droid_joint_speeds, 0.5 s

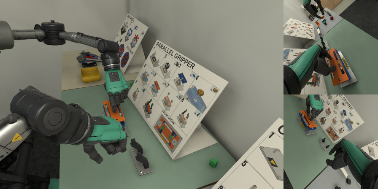R joints -11 83 29 131 85 -65 9, 421 -272 981, 0 0 -100, 87 50 0, 7, tips 15 31 124, 15 63 125, 7 44 74, -10 40 66, -21 39 60. L joints 88 34 -83 93 103 -61 -37, 490 -5 911, -1 0 -100, -1 100 0, 13, tips 15 -27 124, 15 -64 125, 6 -45 62, -10 -42 56, -22 -42 51. Torso joints 227. Base. Camera 406 -577 1342, 27 79 -55, 95 -31 2

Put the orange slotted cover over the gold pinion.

[0.00, 0.00, 0.00, 0.00, 0.00, 0.00, 0.00, 0.93, 0.000, 0.000, 0.000, 0.000, 0.000, 0.000, 0.000, 0.000, 0.000, 0.000, 0.000, 0.000, 0.000, 0.000, 0.000, -0.02, 0.03, -0.04, 0.06, -0.12, 0.10, 0.16, 1.00, 0.000, 0.000, 0.000, 0.000, 0.000, 0.000, 0.000, 0.000, 0.000, 0.000, 0.000, 0.000, 0.000, 0.000, 0.000, 0.000, 0.000, 0.000, 0.000]
